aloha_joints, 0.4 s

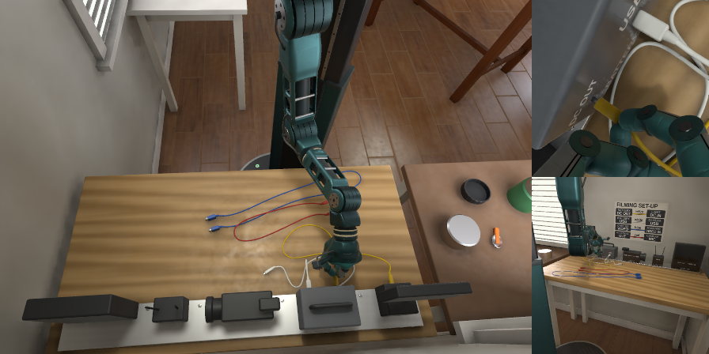R joints -51 9 98 157 49 25, 426 349 60, 31 19 -93, -79 -49 -37, 13, tips 0 29 104, 7 4 149, -7 4 149. Torso joints 725. Base. Camera 678 224 967, -42 -20 -89, -49 87 3
[-0.891, 0.150, 1.709, 2.746, 0.848, 0.432, 0.09, 0.000, 0.029, 0.104, 0.007, 0.004, 0.149, -0.007, 0.004, 0.149, 0.725, 0.000, 0.000, 0.000]

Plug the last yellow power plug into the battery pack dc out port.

[-0.880, 0.182, 1.673, 2.754, 0.838, 0.423, 0.08, 0.000, 0.029, 0.104, -0.005, -0.003, 0.141, 0.005, -0.003, 0.141, 0.725, 0.000, 0.000, 0.000]
